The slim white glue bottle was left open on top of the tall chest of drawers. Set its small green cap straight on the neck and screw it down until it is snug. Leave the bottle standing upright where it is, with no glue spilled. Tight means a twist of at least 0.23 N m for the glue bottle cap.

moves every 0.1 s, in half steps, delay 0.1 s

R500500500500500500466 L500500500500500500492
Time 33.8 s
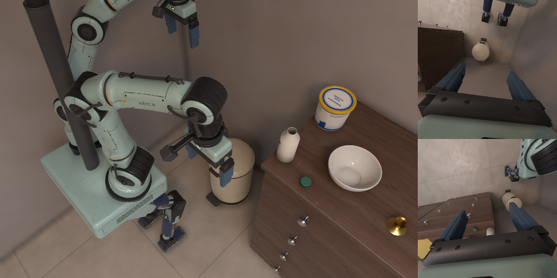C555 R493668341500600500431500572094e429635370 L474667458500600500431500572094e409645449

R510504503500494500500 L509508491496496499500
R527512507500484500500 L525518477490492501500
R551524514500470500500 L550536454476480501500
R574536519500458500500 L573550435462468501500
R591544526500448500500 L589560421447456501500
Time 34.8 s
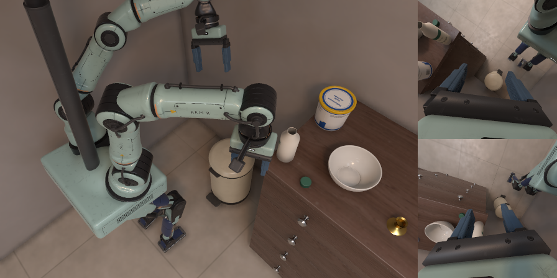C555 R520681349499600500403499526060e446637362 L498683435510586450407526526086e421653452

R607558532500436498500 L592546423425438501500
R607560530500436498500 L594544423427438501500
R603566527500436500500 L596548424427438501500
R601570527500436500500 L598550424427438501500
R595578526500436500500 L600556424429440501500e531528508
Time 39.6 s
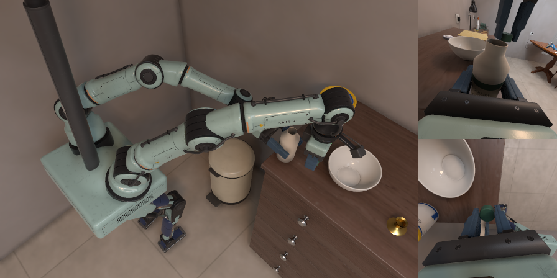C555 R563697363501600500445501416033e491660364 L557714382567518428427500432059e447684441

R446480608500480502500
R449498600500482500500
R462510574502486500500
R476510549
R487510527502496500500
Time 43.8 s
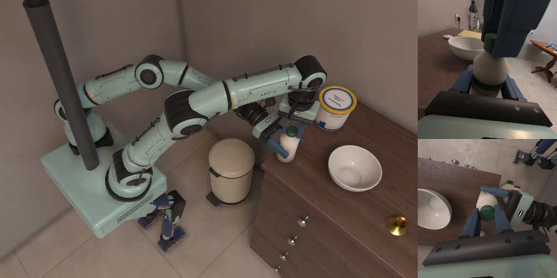C555 R552697386500600500414500551033e480650369 L557714382567518428427500432059e447684441

R502506500502636500500
R502506500502636500500
R502506500502636500500
R502506500500634500500
R502506500500634500500
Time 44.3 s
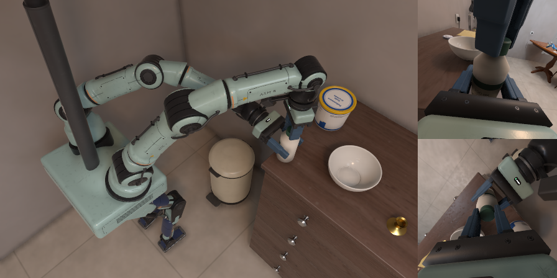C555 R552697387500600500495500600033e480650370 L557714382567518428427500432059e447684441

R502506500500636500500
R502504500500636500500
R502504498500636500500
R502504498500634500500
R502504498500634500500
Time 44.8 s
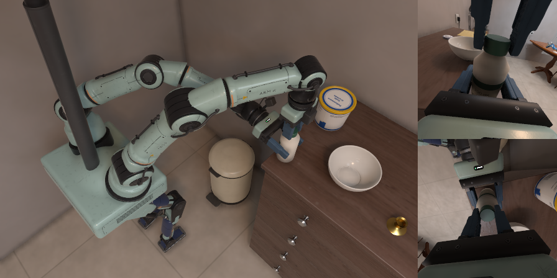C555 R552698387500600500580500560033e480650371 L557714382567518428427500432059e447684441

R502504498500632500500
R502504500500622500500
R500504498500606500500
R500504500500586500500e499500494
R500504498500568500500
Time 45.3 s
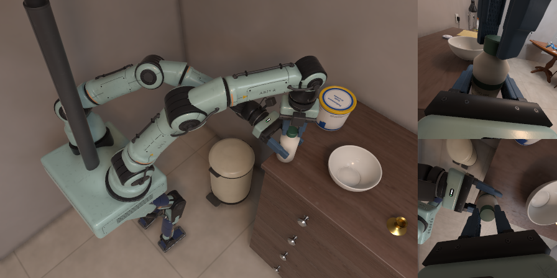C555 R553698387500600500597500474033e480650372 L557714382567518427426500432059e447684441

R502502498500552500500
R502502500500538500500
R502502502500524498500
hold
hold
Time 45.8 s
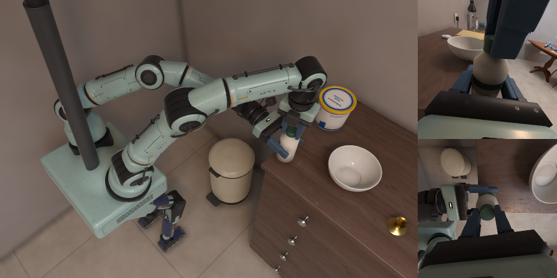C555 R552698386500600500582500443033e480650371 L557714382566518427426499433059e447684440

hold
R504502502500504500527 L502500500500498500527
hold
R502502500
hold
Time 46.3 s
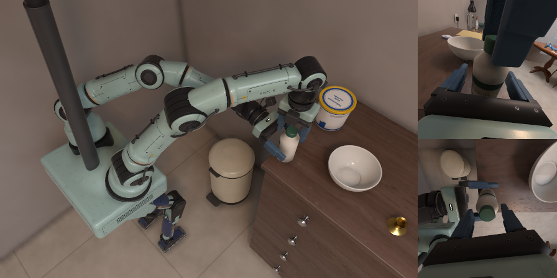C555 R553698387500600500581500441060e480650371 L557714382566517427426500433086e447684441

R500496500 L498498502
R500480500 L488496513
R498458500 L472492529
R489430493 L451488552e465444552
R474412483 L435484568
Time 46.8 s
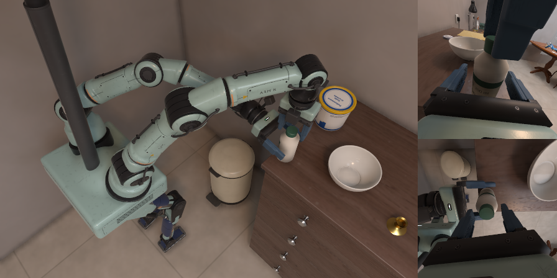C555 R553695386500600500580500440060e480650371 L555714384567517427426500432086e446682443

R454418468 L428480578
R437438456 L428482576500500500500
R437462454 L440484563
R446480463 L454490545
R469492478 L475494525
